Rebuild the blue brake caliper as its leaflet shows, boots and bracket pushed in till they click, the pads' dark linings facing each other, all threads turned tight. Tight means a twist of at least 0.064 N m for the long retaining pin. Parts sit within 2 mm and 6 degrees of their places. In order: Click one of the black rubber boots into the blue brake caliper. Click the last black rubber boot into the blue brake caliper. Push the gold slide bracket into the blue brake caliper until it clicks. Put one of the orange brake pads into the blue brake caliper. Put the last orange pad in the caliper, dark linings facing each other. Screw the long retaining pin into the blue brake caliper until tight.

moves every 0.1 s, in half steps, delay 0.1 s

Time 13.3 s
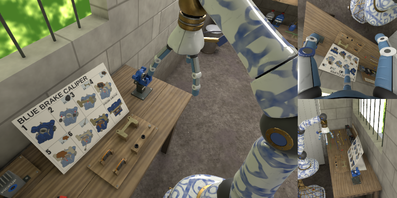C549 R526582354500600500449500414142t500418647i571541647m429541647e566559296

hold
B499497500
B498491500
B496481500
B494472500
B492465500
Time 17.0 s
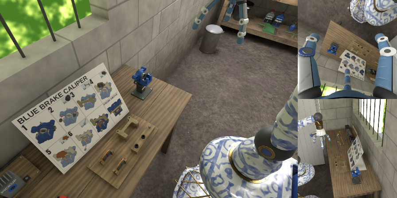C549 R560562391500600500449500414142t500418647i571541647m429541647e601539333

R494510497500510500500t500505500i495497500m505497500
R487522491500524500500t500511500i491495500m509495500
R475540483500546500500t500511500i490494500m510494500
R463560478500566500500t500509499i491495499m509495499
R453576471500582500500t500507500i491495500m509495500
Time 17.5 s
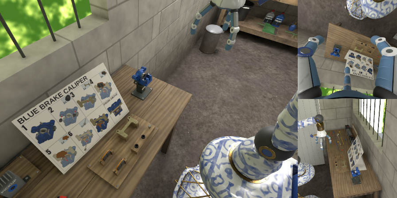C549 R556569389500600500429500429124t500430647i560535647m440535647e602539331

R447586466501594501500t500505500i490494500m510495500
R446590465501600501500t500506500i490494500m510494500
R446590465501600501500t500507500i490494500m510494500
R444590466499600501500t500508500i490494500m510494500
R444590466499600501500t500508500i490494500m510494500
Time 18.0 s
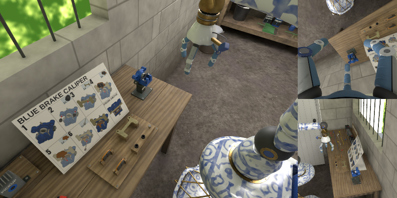C549 R542593379501600500400501510094t500440647i546526647m454526647e603538326

R444590466500600503500t500508500i490494500m510494500
R444590466500600503500t500508500i489494500m510494500
R446592465500600503500t500508500i489494500m511494500
R444590466501600501500t500511500i489494500m511494500
R443590465501600501500t500512500i489494500m511494500
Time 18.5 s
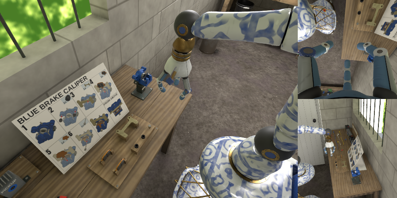C549 R527618370501600500448500586061t500453647i530517647m470518647e597539329

R443592465500600503500t500512500i495497500m505497500
R444592466500600503500t500512500i495497500m505497500
R444590466500600503500t500512500
R444590466500600503500t500504499i493496498m507496498
R446590468500598503500t500515494i479488489m522487489
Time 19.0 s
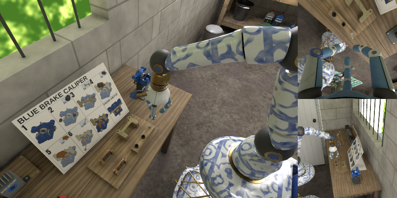C549 R513643360501600500538499593034t500473647i521512647m479512647e582543334

R452588470500586503500t500504500i501500500m500499500
R462584477500570503500t500509497i493496496m507496496
R475570486500546503500t500497503i510506505m489506505
R485556492500526503500t500497502
R494538497
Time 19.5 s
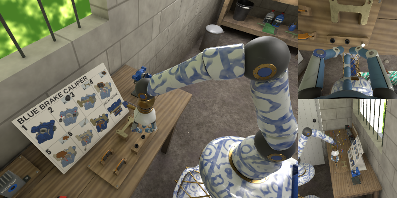C549 R503665354500600500585500553019t500480645i514508645m485508645e565552335

R497522500500502500500
R499508501m499501500
R500502500
hold
hold
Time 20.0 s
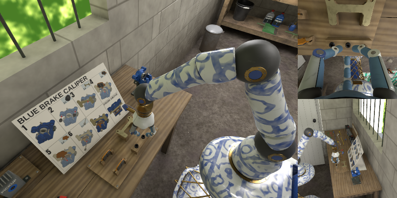C549 R502669354500600500586500550029t500477647i519511647m480511647e562554335

R501508501
R503520503
R504532501
R504538501501500501500
R503534500
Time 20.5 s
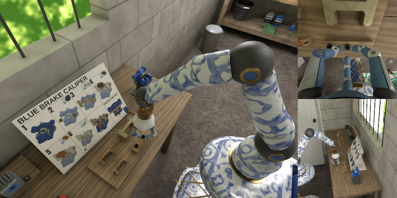C549 R503674354500600500586500550029t500477647i519511647m480511647e560555336

R503528500
R501520501
R500512500
R500506500i501500500
hold
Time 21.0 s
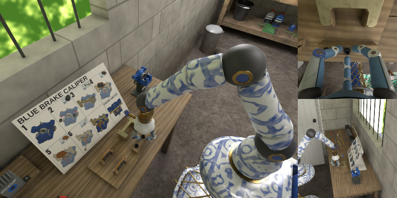C549 R503679354499600501586500550029t500478646i519512646m480511647e557558336

hold
R500504500t500499501
R500502500
Ri502500501
Rt500498501
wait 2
Rt500505500i496498500m504498500
hold
Rt500505500i496497500m504498500
R503502500t500505500i496497500m504497500
Rt500504498i495497498m505497498
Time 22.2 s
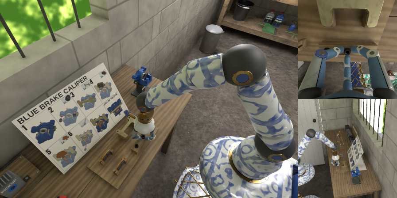C549 R503679354499600500586501550021t500482647i516510647m484510647e557558336

Rt500513494i484491491m516491491
Rt500519490i477487485m524487484
Rt500519490i477486484m526486482
R499498501t500519489i477485483
R499492501m522488485
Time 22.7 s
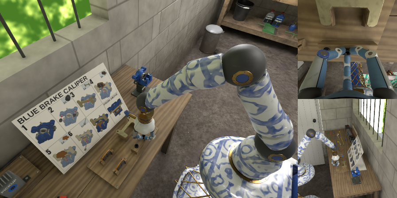C549 R503680354500600500586500550011t500487645i512508645m489506645e557558336

R500478500t500516491i480486486m518490488
R501462501t500512494i485489491m514493492
R504450514503500505500
R506444535508500515500i485489490
R511448563516500525500m513492493
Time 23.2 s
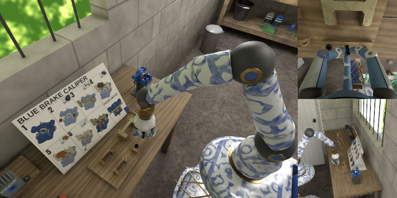C549 R503672355498600501586501550012t500486646i513508646m489507645e561554335

R512460589522500536500
R514468604526500542500
R516472614528500547500t500513493i484488489m514492491
R519478614528500547500t500515492i482487488m516491490
R525484611530500548500t500516491i481486486m518490488
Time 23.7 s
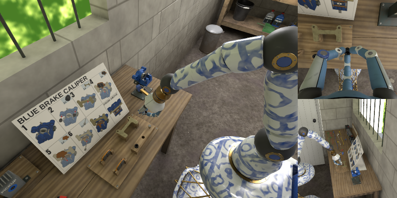C549 R505661379465592520583520553012t500486646i513507645m489507645e577546338

R529488609531500549500m517490489e559510590
R536492607534500555500i481487487
R538498598535498560500
R544502598535498563500
R544504598535500563500
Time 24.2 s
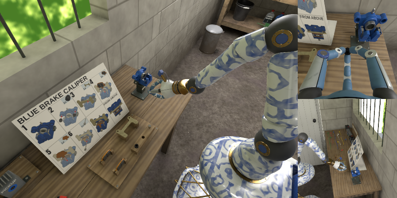C549 R512658409430557543569539561011t500486646i513507645m489506645e590551362

R539506594533500559500
R530506583530500551500
R516506566523500537500
R501504544516500525500
R491502525i480486486m516489489
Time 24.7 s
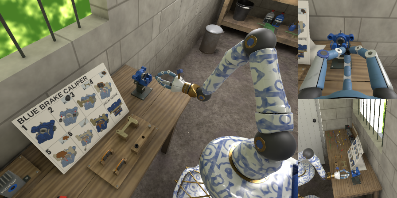C549 R521657432414506551547548574011t500486646i513507645m489507645e598575391

R491502510502500504500
R495502503
hold
hold
R492500506
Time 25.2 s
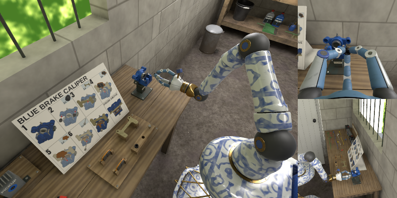C549 R519657436414500551545548575011t500486646i513507645m489506645e598580394

R482498514t501517490i481486486m516490490
R470498521
R463498526
R460502526t501517490
R463502520t501518490i480485485m517489489
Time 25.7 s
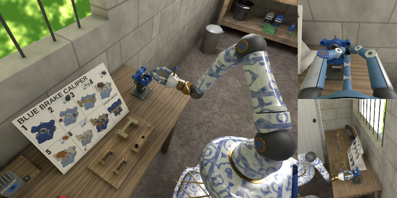C549 R513657440414500551545548575011t500486645i513507645m489506645e595581394

R474500514t501518490i479485485
R483500507t501518490
R489500503495500503500
R492500503492500503500
R496500504505502494500
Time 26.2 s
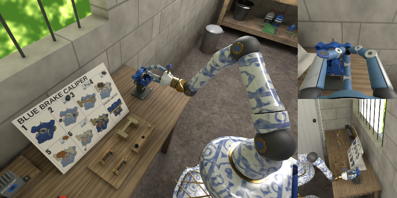C549 R507657443414500551544550575011t500486645i513507645m489506645e592584395

R496500504518500486500
R495498503505500491500
R495496503489500501500
R496498502497500497500t501518490i480484485m516490490
R496498502511500488500e485488489
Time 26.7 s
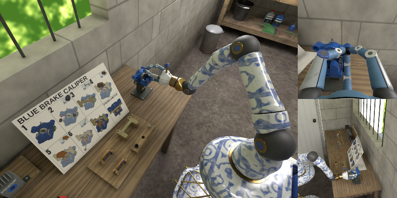C549 R505657445414503551547547575011t500486645i513507645m489506645e591582394

R496498502504500493500
R497496500492500500500
R499498501494500500500
R499498501503500497500
R497498503505500497500
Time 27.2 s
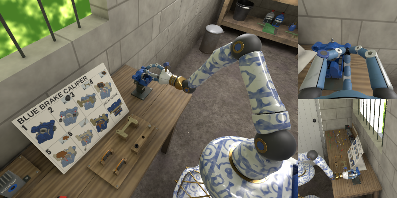C549 R505657445414507551548545575011t500486645i513507645m489506645e590580392

hold
hold
R497498500t501514493i484488490m512492493
Rt500505498i494496497m504497498
Rt500499500i501500500m499500500
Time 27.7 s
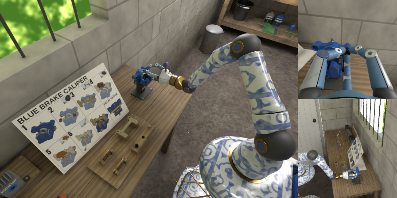C549 R505657445414507551549542576012t500486645i513507645m488506645e590580392

Rt500499500i501500500m499500500
Rt500498500i502500500m499501500
Rt500498500i502500500m499501500
Rt500494500i505503500m495503500
Rt500491500i508505500m490506500
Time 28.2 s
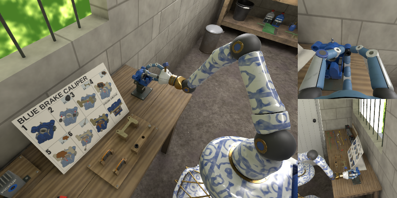C549 R505657445414507551549542576018t500483646i516508646m486508646e590580392

Rt500492501i507504501m489507501
R500502500t500493501i504503501m488506501
Rt500494501m490504501
Rt500494501
Rt500494501
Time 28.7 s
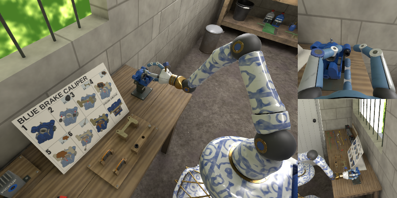C549 R505657445415507551549542576038t500476645i523513646m473516646e590580392

R500498500t500493502m499499501
R501496501m501498501
R504494504m504497500
R509494505m505497500
R511496502t500503499
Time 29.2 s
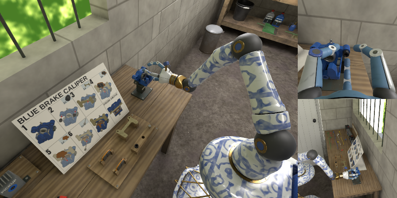C549 R505656446414507551549542576042t500469647i523513646m473515647e590580392

R514498496t500504499
R516500491
R516500488
hold
hold
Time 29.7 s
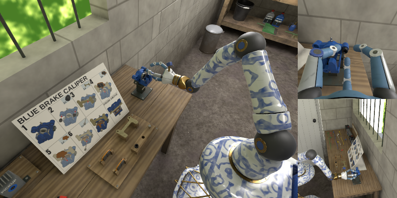C549 R509655444414507551549542576038t500473646i523513646m476513647e592578391

R500500500
hold
Rt500502500i498499500m504498499
R499502499499500501500t500508500i493496500m508496499
R500502497t500512500i490494500m511494500
R500504497499500504500t500512500i490494500m510494500
R498504496499500507500t500504499i494497498m506497498
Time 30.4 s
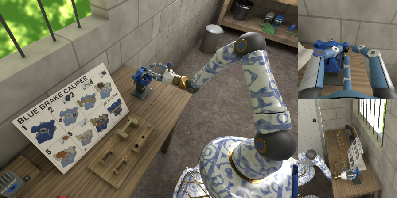C549 R509656444414506551549543576024t500480647i517510647m483510647e593578392

R498504496498500509500t500516492i479488487m521488487
R498504496498500509500t500502500i498499500m502499500
R498504496499500507500t500510495i488493492m512493492
R497504497500500506500t500505498i493497497m507497497
R490502502499500504500t500499501i500501501m500501501
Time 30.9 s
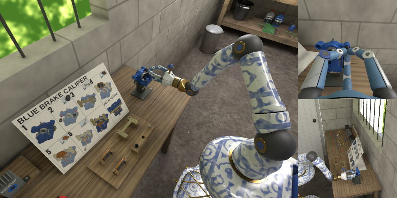C549 R509657443414501551546548575000t500491644i506503644m494503643e593582394

R486500506i501501502m499501502
R485500508t500498502i503502503m497502503
R485500508t500502500i497499499m503499499
R479500511t500499501i503503502m497503502
R475500513i504503503m496503503
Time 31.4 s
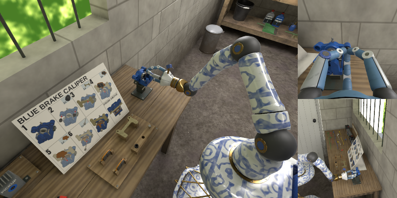C549 R507657444414500551545549575001t500490646i507503644m493503644e592584395

R473500516t500498501i505504503m496504503
R471500517i505505504m495504504
Rt500498502i506505505m494505505
Rt500501500i501502502m499502502
R470500516t500506498i495498498m505498498
Rt500509495i490495494m510495494
Ri491495495m510495495
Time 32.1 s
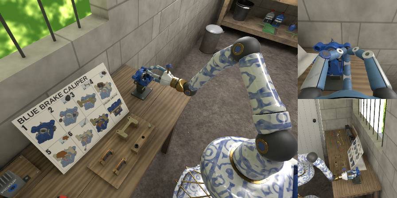C549 R507657444414500551545549575000t500490645i507503644m493503644e592584395

R477500514t500502498i497498498m504498498
R485500511t500492501i507504502m494504502
R500500500t500486503i514508504m487508504
R518500486t500485504i515509505m486509505
R538498472498502496500i513508505m487508505
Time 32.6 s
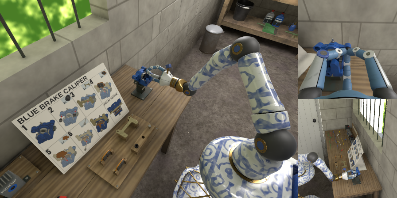C549 R506657444414500551544549575006t500485644i508505642m491504642e592584395

R549498455494500489500t500497501m492505503
R538492434484500475500i502501500m497502501e507422450
R518490417474500460500e494388414
R496488397461500444500m498496500
R481488389454502432500m501498500
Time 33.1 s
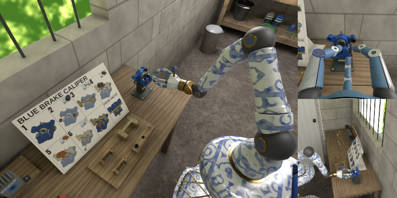C549 R515656430416520550553548570031t500477647i520512647m479513647e594568384

R474488382455502430500m501499499
R472492381460502437500
R469500381466502448500
R465506380472500456500
R464508379475500462500
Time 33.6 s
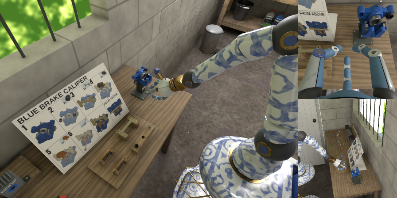C549 R510657399445576534578533553030t500477647i520512646m480511646e588546350

R467508381477500463500e453500436
R468510383478500464500e458508460
R468512386480500463500
R465512386478500464500
R468516388478500467500
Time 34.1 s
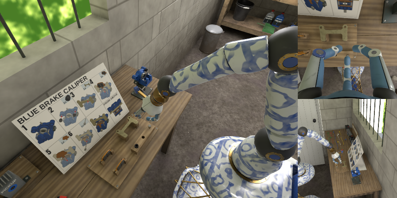C549 R502660367474595516586515548030t500477647i520512646m480511646e575546335

R473522401481500470500
R477530421484500475500
R483536447489500485500
R491538471494500492500
R498532487
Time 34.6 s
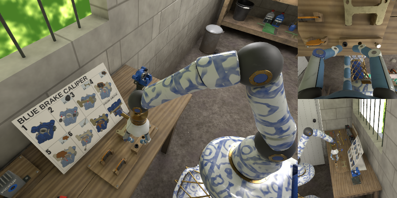C549 R496667343498600501589501546030t500477647i520512646m480511646e561554332

R500522497
hold
hold
hold
R500500500
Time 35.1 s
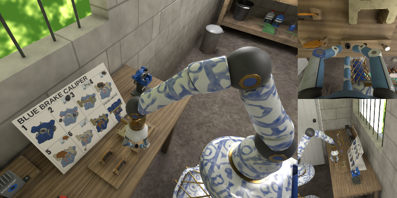C549 R496672342500600500589500547030t500477647i520512646m480511646e557557332

R500502500
R500510500
R500520503499498499500
R500530503
R501532501
R501524501
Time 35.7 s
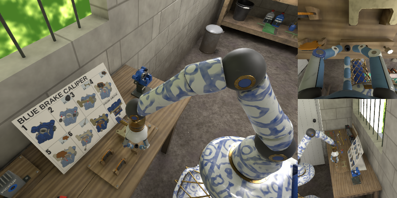C549 R496676342500600500588500547030t500477647i520512646m480511646e555559333

R500516500
R500508500
hold
hold
R501504501
R501502501i500499501
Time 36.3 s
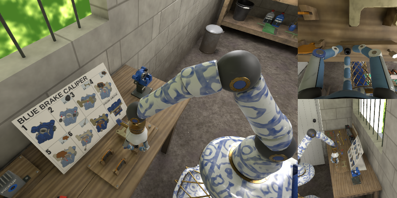C549 R496679342500600500588500547030t500477646i520512646m480511646e554560333

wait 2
Rt500505500i496498500m504498500
hold
Rt500505500i496497500
Rt500505500i496497500m504498500
Ri496498500m504498500
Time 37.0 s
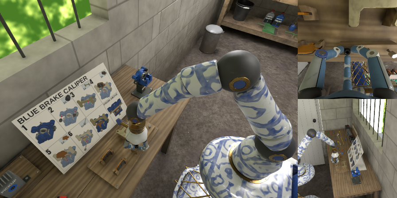C549 R496679342500600500588500547021t500482647i516509647m483510646e554560333

Rt500501500i499500500m501500500
Rt500509496i489494495m510494495
Rt500516492i481489488m518489489
R501500499t500518491i478487486m521488487
R501494499t500516491i480488487m518490488
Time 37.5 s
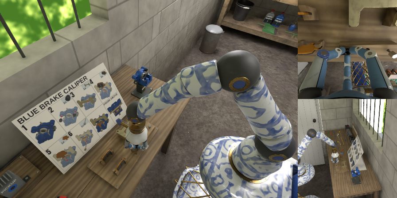C549 R496679342500600500588500547012t500486646i512508646m488507645e554560333

R500480500t500515492i482488488m517491489
R500462500t500514493i483489489m515491491
R503450511503500505500t500513493m515492491e533474502
R505444531508500515500i484489490m514492492
R508448560514500526500
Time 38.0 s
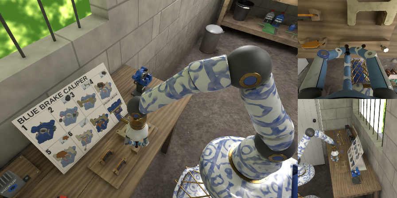C549 R496671344497600501588502547012t500486646i512508646m488507645e558556333

R510458584523500537500t500513494
R513468600528500544500t500512494i485489491
R515472610530500548500
R516478614533500551500i486490491m513493493
R519482608533500553500t500512494m512493493
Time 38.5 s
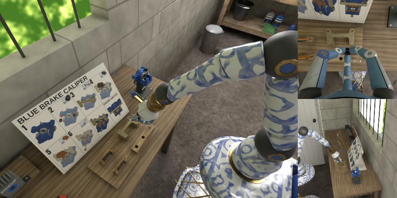C549 R498661369461589523583524550012t500486646i513507646m488507645e573547333

R525488601534500555500t500511494m511494493
R532494599534500558500i486491492
R538500596536500559500
R544504595537502560500t500512494i485490491m512493493e402578576
R540504590537502557500t500513493i483489489m514492492e398608593
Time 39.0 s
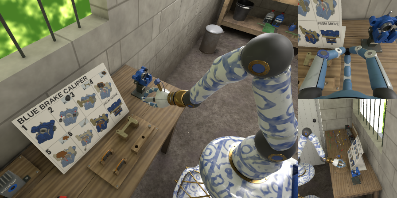C549 R505658396424548544565546561012t500486646i513507646m488507645e567551337

R533506583536500553500t500514493
R524506572529500545500
R509506556520500534500i483488489
R496504537513500522500
R491502519
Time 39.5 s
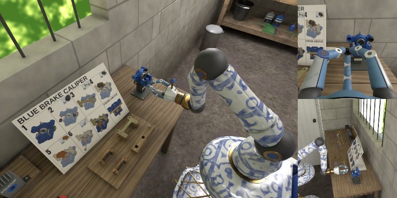C549 R510657415414503551545551573012t500486646i512507646m488507645e550576360

R492502509
hold
hold
hold
R492498503501500501500
